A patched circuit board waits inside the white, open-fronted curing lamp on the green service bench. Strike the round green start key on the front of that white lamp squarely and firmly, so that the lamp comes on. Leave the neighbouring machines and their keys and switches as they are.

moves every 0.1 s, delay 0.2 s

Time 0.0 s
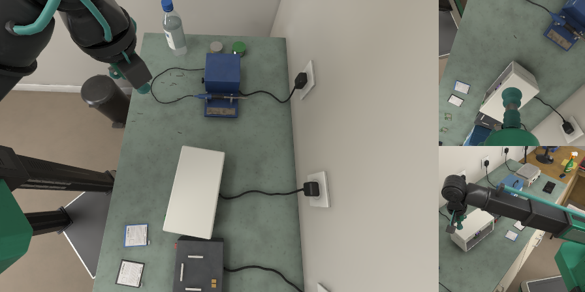C573 R467572300500600500575500566040e447532287

hold
R499507494498502496500
R498518485495505489500
R497524479494507485500
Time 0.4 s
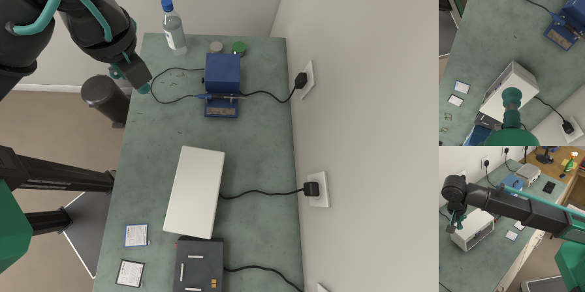C573 R467574298505600497576498564040e446533287

R497526478493507484500
R498526477492507484500
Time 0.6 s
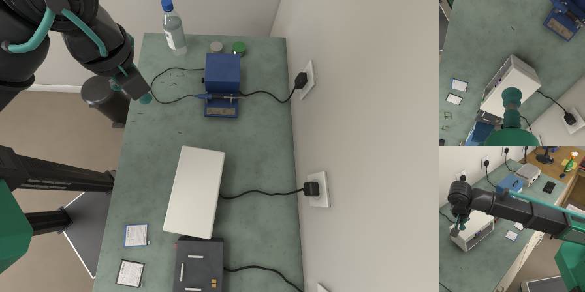C573 R466578294514599493579493561040e440539285

R498525477493506483500
R497525477493506484500
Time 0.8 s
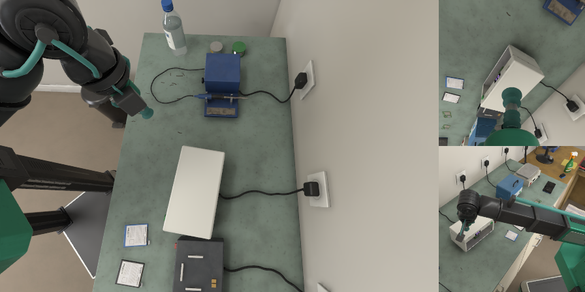C573 R466585289525596486581487558040e433545283

R496525476493507483500
R496524477493507483500
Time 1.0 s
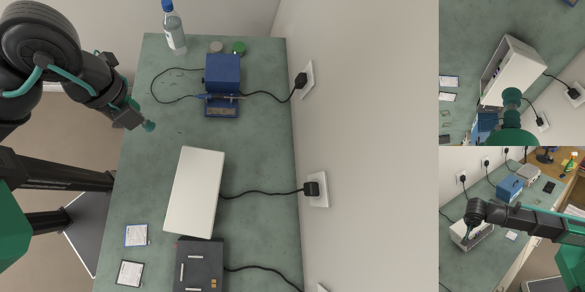C573 R465591283538590478581478554040e428552280

R496523477493506484500
R495522476493506483500
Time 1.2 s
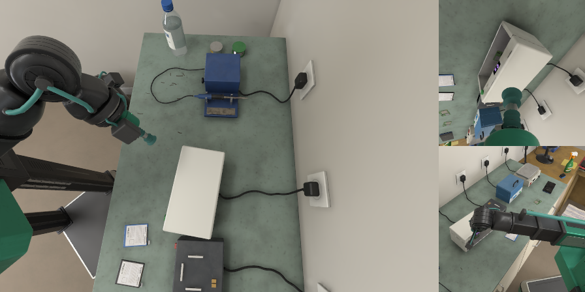C573 R464597278548583472581471551040e422559278

R495522475493506483500
R495520476493505484500
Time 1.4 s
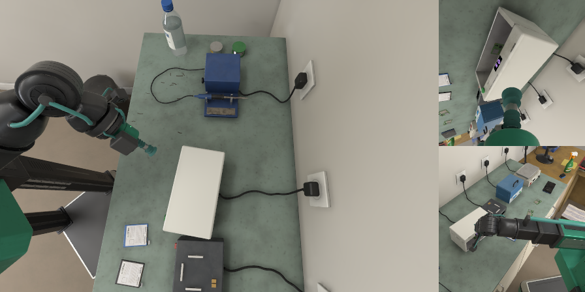C573 R463600274555577466579465550040e416567276

R495520476493505483500
R494519476493505483500
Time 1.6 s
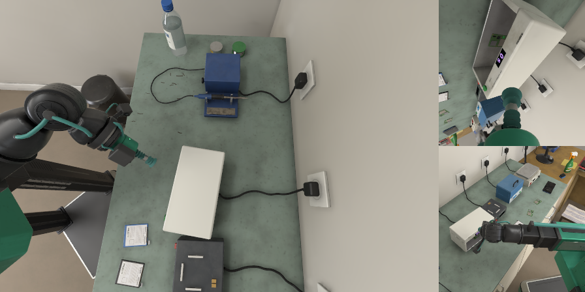C573 R462605269562568460577458549040e412575273

R494517477493505483500
R493516478494505483500
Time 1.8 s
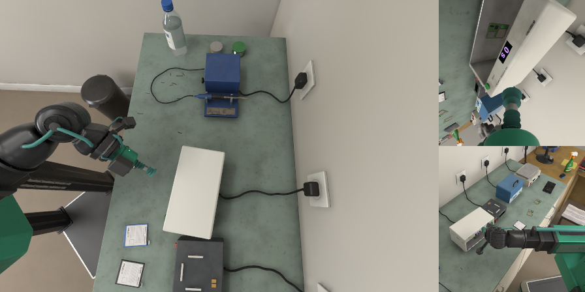C573 R460610262570554453571449548040e407583271

R493515478494504483500
R493514478493503482500
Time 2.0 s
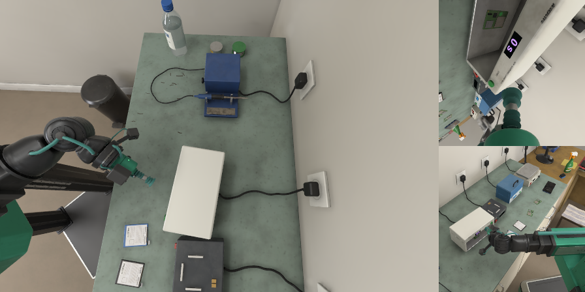C573 R459614257575542448566443548040e404590268

R493513479494503482500
R492512480494502482500
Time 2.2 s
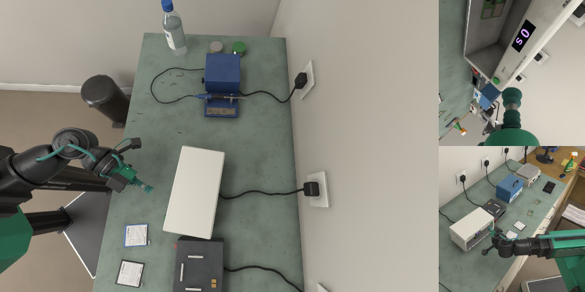C573 R458616254577532445561438550040e400598266

R492511481494502482500
R493510483494501483500
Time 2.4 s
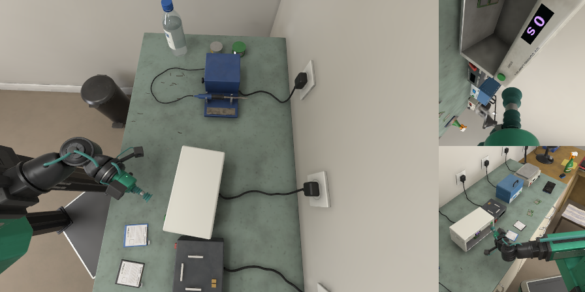C573 R456619249580518443552433552040e397605263

R493509484494500482500
R495506489496499487500
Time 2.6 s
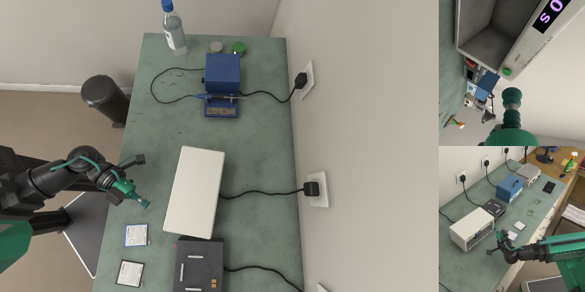C573 R455621245581505442544429555040e395612260

hold
hold
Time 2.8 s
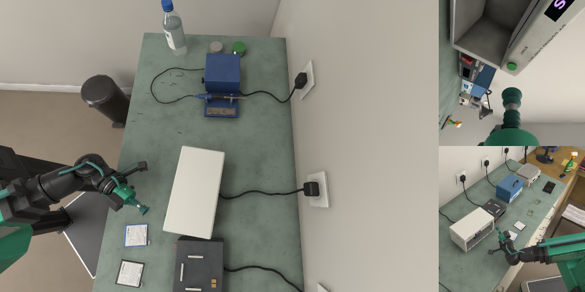C573 R453623243582494443535426558040e394618257

hold
R502499499500500500500
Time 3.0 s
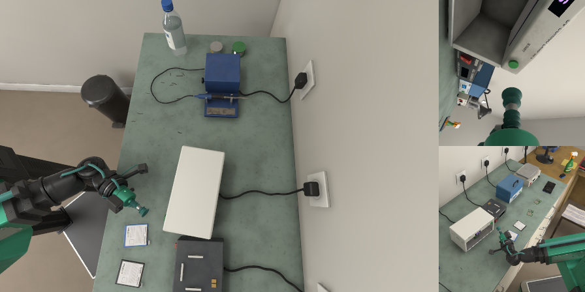C573 R453623243582493443535426558040e394618257

R512498496500495500500
R523496494500489501500
R525497494499487501500
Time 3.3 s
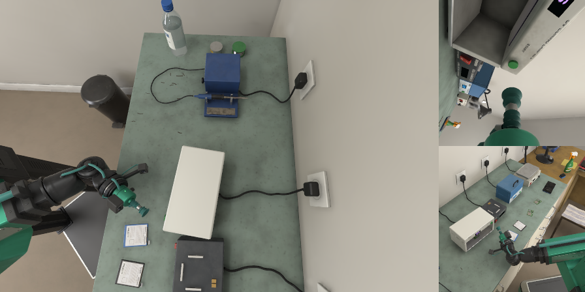C573 R455622242583493445533426559040e395618256

R522498495499488500500
R518499497500490500500
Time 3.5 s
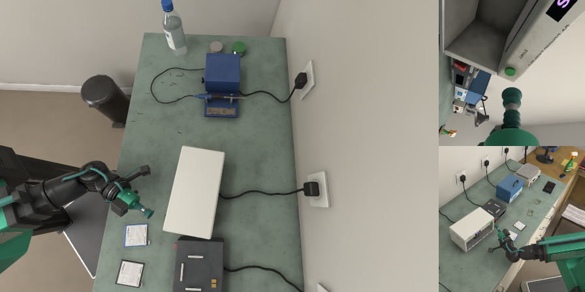C573 R460621241587494452529427562040e398617251

R514500498500491501500
R508500498
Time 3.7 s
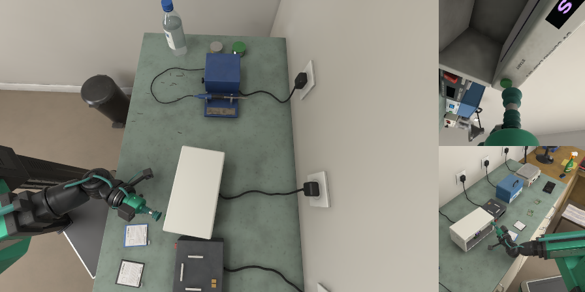C573 R464621240591493459523427564040e400617248

hold
hold
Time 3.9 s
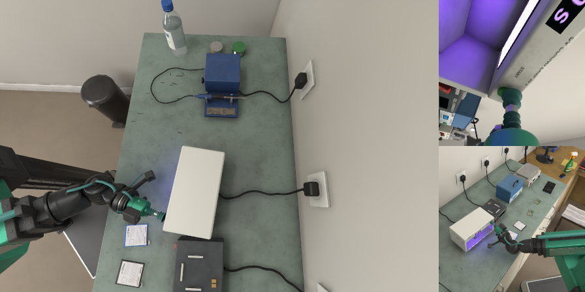C573 R467621240593494465520427566040e401616246

hold
R488501502500507500500
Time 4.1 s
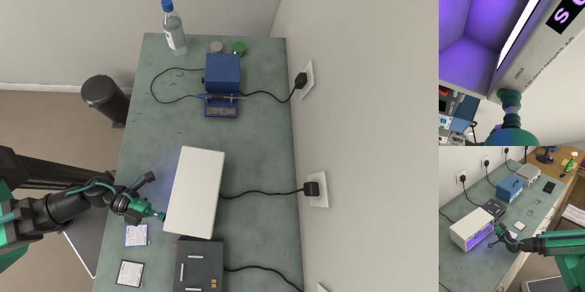C573 R467621240593494465520427566040e401616246

R475501504501515499500
R467500506501518499500
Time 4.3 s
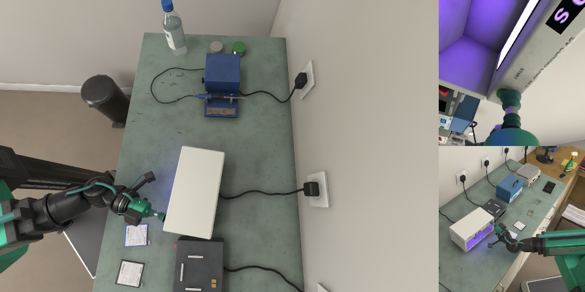C573 R466621240593494464521427565040e400616248

R464500507501519500500
R461500507501519500500
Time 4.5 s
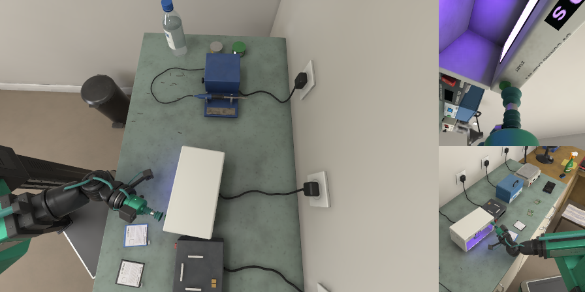C573 R460621241587494452528426561040e396617253

R462500506501518500500
R476500503501511500500
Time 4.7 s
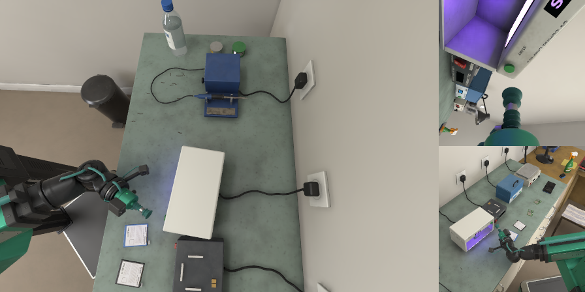C573 R449621243578494437539426555040e393616259

R491500501
hold
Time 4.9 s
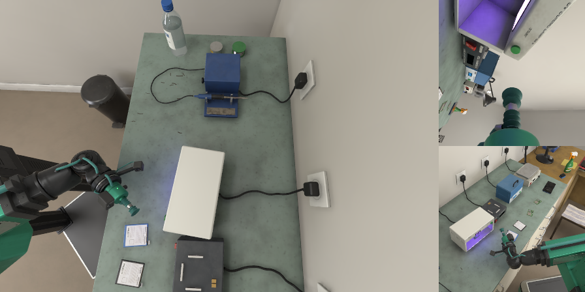C573 R444621244572495430544426551040e390616263

hold
hold
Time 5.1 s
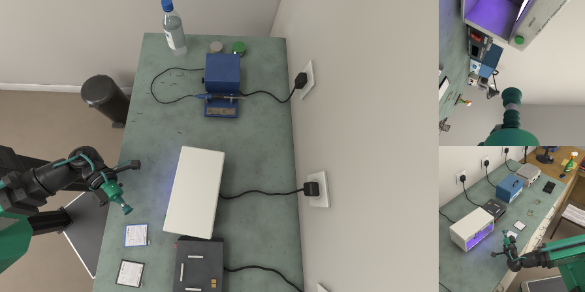C573 R443621244571495430544426550040e390616263

hold
hold
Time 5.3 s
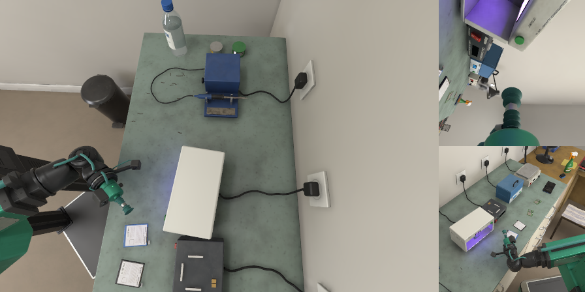C573 R443621244571495430544426550040e390616263

hold
hold
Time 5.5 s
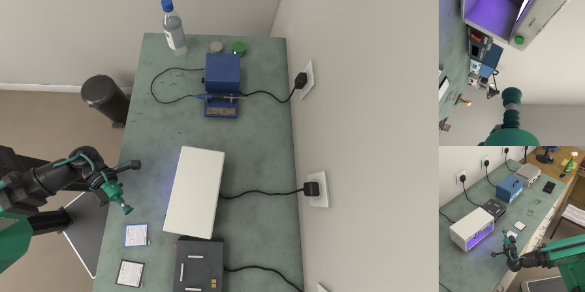C573 R443621244571495430544426550040e390616263

hold
hold
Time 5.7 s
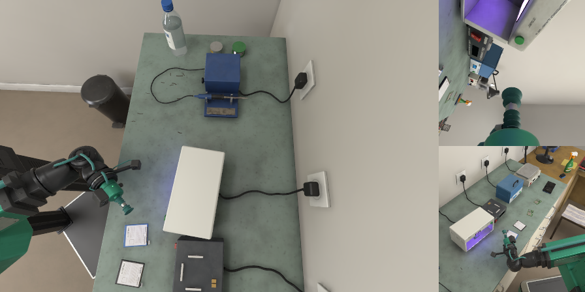C573 R443621244571495430544426550040e390616263

hold
hold
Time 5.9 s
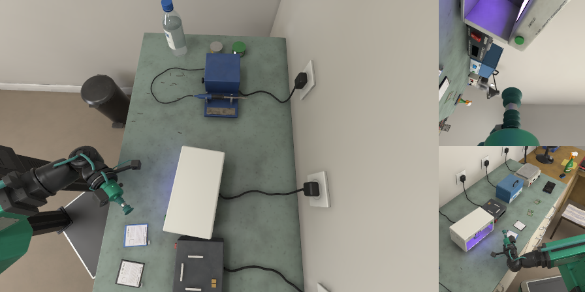C573 R443621244571495430544426550040e390616263

hold
hold
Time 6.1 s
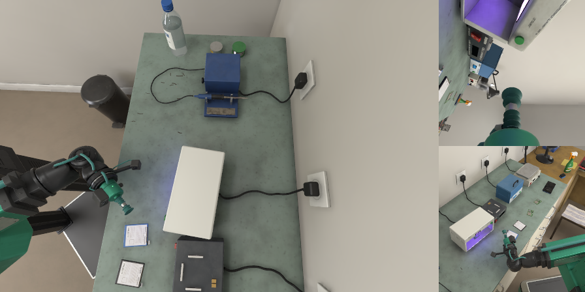C573 R443621244571495430544426550040e390616263

hold
hold
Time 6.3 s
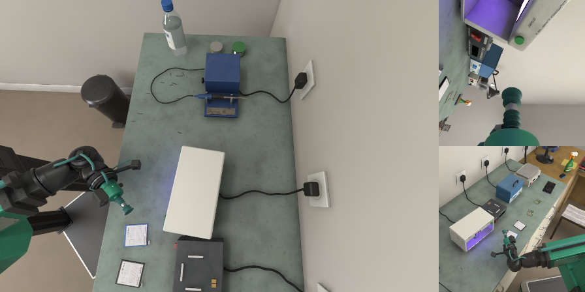C573 R443621244571495430544426550040e390616263

done
